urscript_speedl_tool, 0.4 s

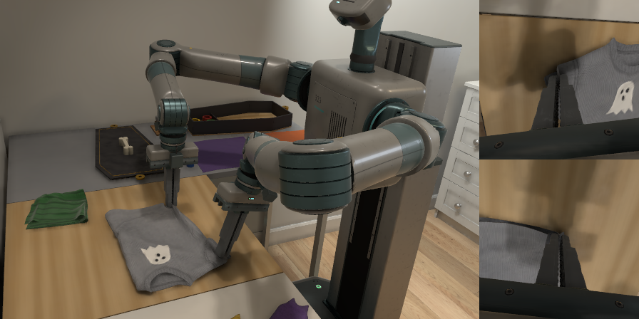R -154 641 1086, -3 100 -2, 91 3 41, 4. L -3 639 871, -28 95 -13, -78 -31 -54, 4. Base. Camera 1423, 2 42 91, 100 -6 0

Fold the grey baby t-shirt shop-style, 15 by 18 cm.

speedl(in_tool([0.000, 0.000, 0.000, 0.00, 0.00, 0.00]), a=5) # right
rq_move(195) # right
speedl(in_tool([0.000, 0.001, 0.001, 0.00, 0.00, 0.00]), a=5) # left
rq_move(199) # left
set_base([0.000, 0.000, 0.000])
